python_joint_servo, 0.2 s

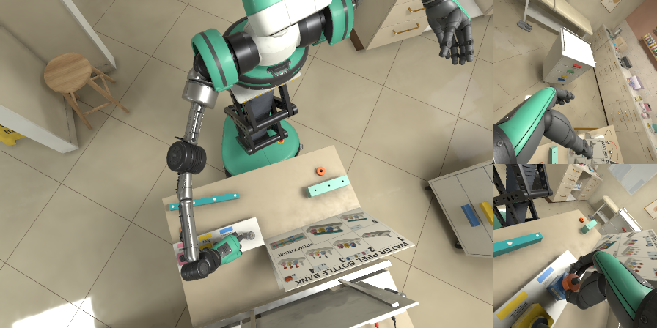R joints 68 43 -38 38 88 -106 -106, 529 -413 125, 1 0 -100, -12 99 0, 30, tips 15 24 125, 24 69 126, 7 69 125, -10 40 66, -21 39 59. L joints 52 117 2 133 -84 75 -26, 384 315 545, 86 -39 -34, -22 -87 44, 96, tips 15 12 123, 21 -106 124, 4 -106 125, -13 -107 122, -28 -104 102. Torso joints 296. Base. Camera 543 -349 1110, -24 12 -96, 45 89 0
right.servo_j([1.184, 0.751, -0.663, 0.667, 1.533, -1.844, -1.846])
right.gripper.move(0.030)
right.move_thumb(0.015, 0.024, 0.125)
right.move_index(0.024, 0.069, 0.126)
right.move_middle(0.007, 0.069, 0.125)
right.move_ring(-0.010, 0.040, 0.066)
right.move_little(-0.021, 0.039, 0.059)
left.servo_j([0.911, 2.045, 0.037, 2.326, -1.464, 1.314, -0.459])
left.gripper.move(0.096)
left.move_thumb(0.015, 0.012, 0.123)
left.move_index(0.021, -0.106, 0.124)
left.move_middle(0.004, -0.106, 0.125)
left.move_ring(-0.013, -0.107, 0.122)
left.move_little(-0.028, -0.104, 0.102)
torso.move(0.296)
base.move(0.000, 0.000, 0.000)

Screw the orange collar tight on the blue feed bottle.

right.servo_j([1.183, 0.751, -0.663, 0.668, 1.532, -1.844, -1.846])
right.gripper.move(0.013)
right.move_thumb(0.018, 0.053, 0.114)
right.move_index(0.022, 0.056, 0.121)
right.move_middle(0.005, 0.058, 0.120)
right.move_ring(-0.010, 0.040, 0.063)
right.move_little(-0.021, 0.039, 0.057)
left.servo_j([0.911, 2.045, 0.038, 2.326, -1.463, 1.314, -0.459])
